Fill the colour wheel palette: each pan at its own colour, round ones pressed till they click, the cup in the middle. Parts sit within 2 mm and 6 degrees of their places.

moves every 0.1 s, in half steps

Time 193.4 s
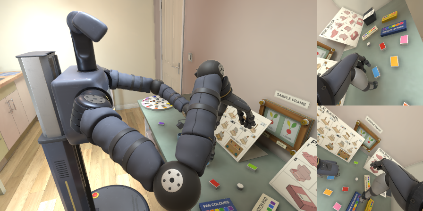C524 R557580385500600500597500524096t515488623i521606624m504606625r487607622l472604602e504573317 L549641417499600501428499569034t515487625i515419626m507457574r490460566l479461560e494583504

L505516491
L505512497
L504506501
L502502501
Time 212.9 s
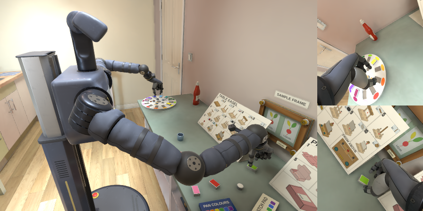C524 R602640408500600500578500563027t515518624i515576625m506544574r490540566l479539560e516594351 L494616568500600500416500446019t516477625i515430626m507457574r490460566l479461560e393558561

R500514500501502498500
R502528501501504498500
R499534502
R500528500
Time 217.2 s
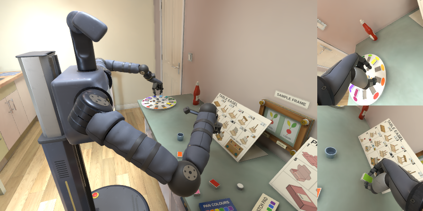C524 R555628439500600500552500586011t515529624i515564625m507545563r490542556l478542551e513598346 L494616568500600500416500446019t516477625i515430626m507457574r490460566l479461560e393558561

R452500602500478500500
R464500604500480500500
R473498605502480501500
R481500603502482501500e515488591
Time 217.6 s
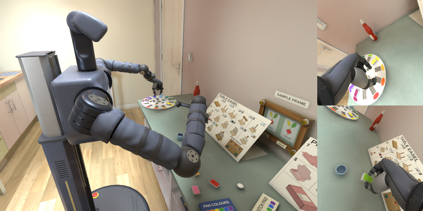C524 R547628461500600500538500593011t515529624i515564625m507545563r490543556l478542551e517599365 L494616568500600500416500446019t516477625i515430626m507457574r490460566l479461560e393558561

R488500597500484500500
R493498580500488500500
R496498558502492501500
R499500529
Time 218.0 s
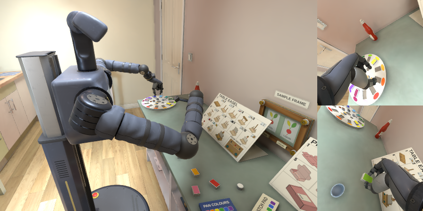C524 R545628479499600500529501596011t515529624i515564625m507545563r490543556l478542551e518596381 L494616568500600500416500446019t516477625i515430626m507457574r490460566l479461560e393558561

R499500508501498498500
hold
hold
hold
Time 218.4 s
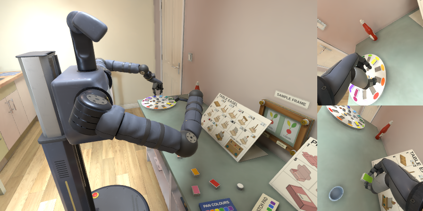C524 R545628480500600500528500596011t515529624i515564625m507545563r490543556l478542551e518596382 L494616568500600500416500446019t516477625i515430626m507457574r490460566l479461560e393558561

B500500504
B500500510
B500500519
B500500527
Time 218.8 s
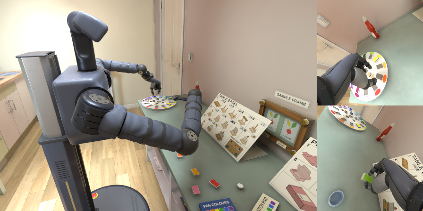C524 R543628485500600500524500597011t515529624i515564625m507545563r490543556l478542551e519596385 L489616571500600500418500443019t516477625i515430626m507457574r490460566l479461560e389558560

L497500501 B500500534
R499498502 B500500540
B500500546
R497500501 L498500499 B500500553
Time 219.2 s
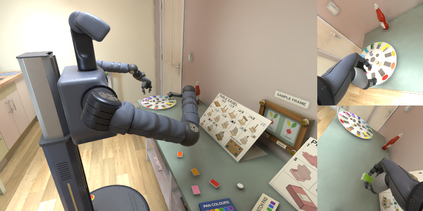C524 R534628501500600500512500599011t515529624i515564625m507545563r490543556l478542551e523596397 L469616579500600500426500433019t516477625i515430626m507457574r490460566l479461560e373558556

R497500501 B500500559
L497500501 B500500564
B500500569
B500500573
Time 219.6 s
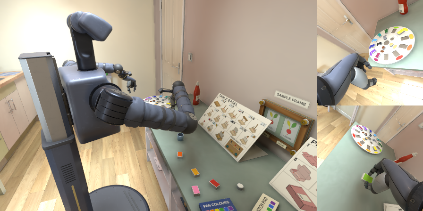C524 R517628523500600500492500600011t515529624i515564625m507545563r490543556l478542551e526596418 L437616587500600500440500420019t516477625i515430626m507457574r490460566l479461560e349557546

L498498499 B500500577
B500500579
B500500582
B500500584
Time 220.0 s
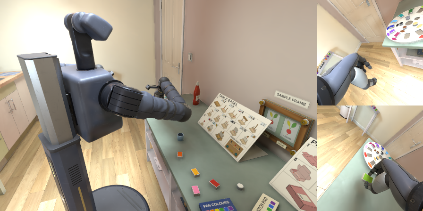C524 R490628545500600500469500595011t515529624i515564625m507545563r490543556l478542551e524596445 L398616588500600500461500408019t516477625i515430626m507457574r490460566l479461560e322557527

B500500585
R498500499 B500500585
B499500585
B499500584
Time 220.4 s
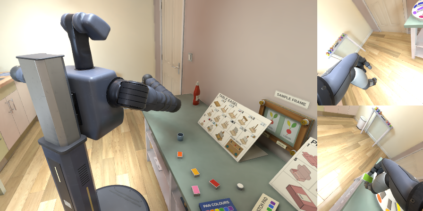C524 R456628560500600500446500584011t515529624i515564625m507545563r490543556l478542551e515596472 L357616578500600500485500401019t516477625i515430626m507457574r490460566l479461560e298557501

B500500582
L501500498 B500500579
B500500576
B500500572
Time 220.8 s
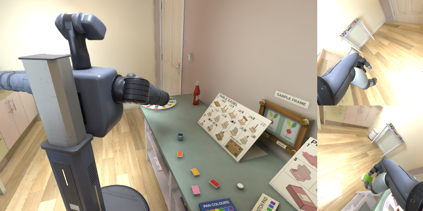C524 R423628566500600500428500569011t515529624i515564625m507545563r490543556l478542551e500596494 L322616561500600500509500400019t516477625i515430626m507457574r490460566l479461560e283557471

B500500568
R502498501 B500500563
B500500558
L502498501 B500500552
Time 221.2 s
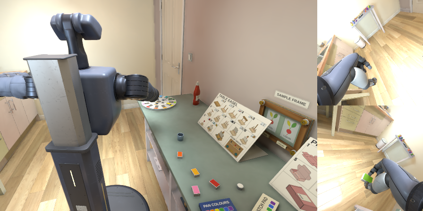C524 R400628566500600500417500556011t515529624i515564625m507545563r490543556l478542551e485596510 L301616544500600500525500403019t516477625i515430626m507457574r490460566l479461560e277557445

B500500545
R503500499 B500500538
L501500503 B500500531
R502500501 B500500525
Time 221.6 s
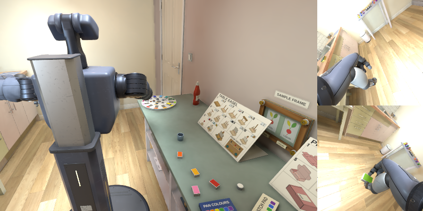C524 R382628563500600500411500545011t515529624i515564625m507545563r490543556l478542551e474596517 L286616528500600500537500407019t516477625i515430626m507457574r490460566l479461560e275557429

R502500501 L502500501 B500500517
R502500501 L504500501 B500500509
B502500503
B508500500
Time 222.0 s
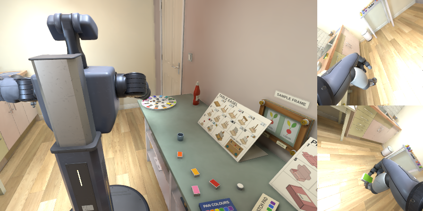C524 R379628562500600500410500543011t515529624i515564625m507545563r490543556l478542551e471596520 L284615526500600500540500408019t516477625i515430626m507457574r490460566l479461560e275558425

B517500499
B527500499
B536500499
B544500498
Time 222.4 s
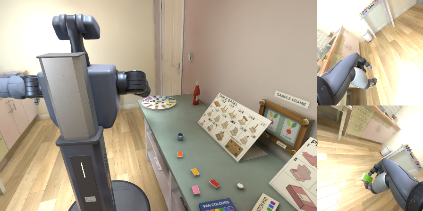C524 R378628575500600500410500543011t515529624i515564625m507545563r490543556l478542551e471596530 L283616538500600500540500408019t516477625i515430626m507457574r490460566l479461560e274558435

R501500503 B551500498
B558500498
B563500498
B567500498
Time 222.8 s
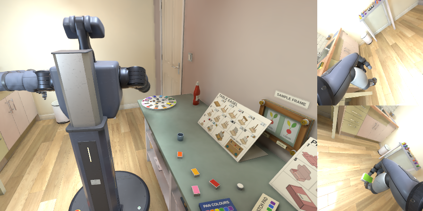C524 R377628600500600500410500544011t515529624i515564625m507545563r490543556l478542551e469596554 L282616564500600500539500408019t516477625i515430626m507457574r490460566l479461560e272558460

B569500499
B570500499
B570500499
B568500499
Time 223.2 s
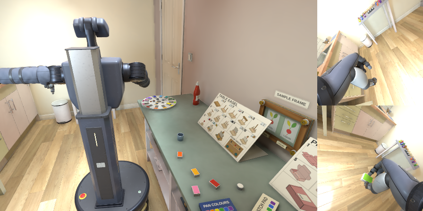C524 R375628631500600500410500544011t515529624i515564625m507545563r490543556l478542551e467596584 L280616595500600500539500408019t516477625i515430626m507457574r490460566l479461560e270558490

B565500499
B560500498
B555500499
B548500499
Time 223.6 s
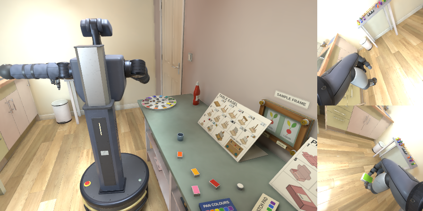C524 R374628654500600500410500544011t515529624i515564625m507545563r490543556l478542551e466596610 L278616618500600500539500408019t516477625i515430626m507457574r490460566l479461560e268558517

B540500499
B532500499
B523500500
B513500500
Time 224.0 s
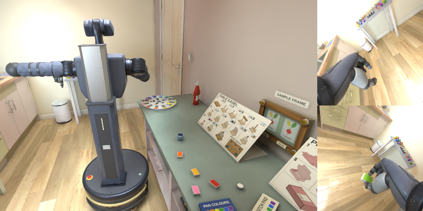C524 R373628669500600500410500544011t515529624i515564625m507545563r490543556l478542551e465596624 L278616634500600500538500408019t516477625i515430626m507457574r490460566l479461560e267558532

B504500499
B500500495
B499500489
B500500481
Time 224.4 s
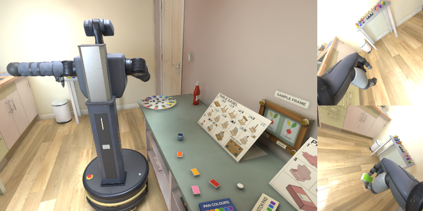C524 R376628669500600500411500546011t515529624i515564625m507545563r490543556l478542551e466596624 L280616636500600500536500407019t516477625i515430626m507457574r490460566l479461560e267558535

B500500474
L501500503 B500500467
R503500499 L502498501 B500500460
L502498501 B500500454
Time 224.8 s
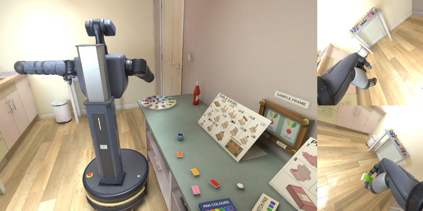C524 R391628672500600500417500555011t515529624i515564625m507545563r490543556l478542551e475596618 L292616649500600500526500404019t516477625i515430626m507457574r490460566l479461560e268558548

R504500501 B500500448
B500500443
B500500438
L502498501 B500500433
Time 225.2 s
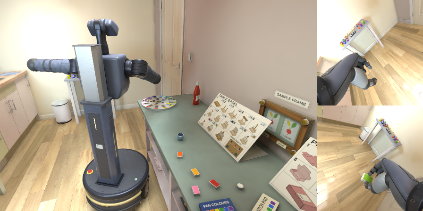C524 R417628672500600500428500569011t515529624i515564625m507545563r490543556l478542551e489596605 L315616668500600500509500400019t516477625i515430626m507457574r490460566l479461560e273558571

B500500429
B500500425
B500500422
Ri502485495 L501500498 B500500419
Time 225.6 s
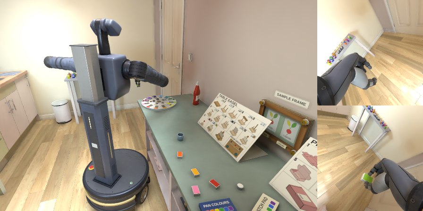C524 R449628666500600500445500584011t515529624i515564625m507545563r490543556l478542551e504596585 L349616685500600500486500401019t516477625i515430626m507457574r490460566l479461560e286558600

B500500417
B500500415
R501500498 B500500414
B500500414
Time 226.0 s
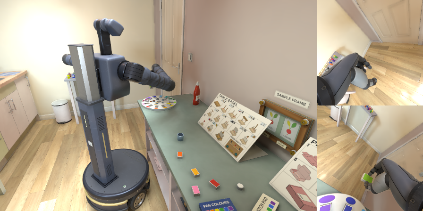C524 R482628651500600500468500595011t515529624i515563625m507545563r490543556l478542551e515596558 L390616694500600500462500408019t516477625i515430626m507457574r490460566l479461560e307558628

B500500414
B500500415
B500500417
B500500419
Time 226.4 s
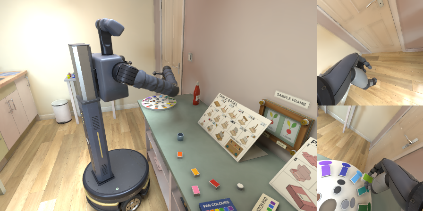C524 R507628631500600500490500599011t515529624i515563625m507545563r490543556l478542551e519596530 L426616694500600500442500418019t516477625i515430626m507457574r490460566l479461560e335558649

B500500422
B500500425
B500500429
B500500433
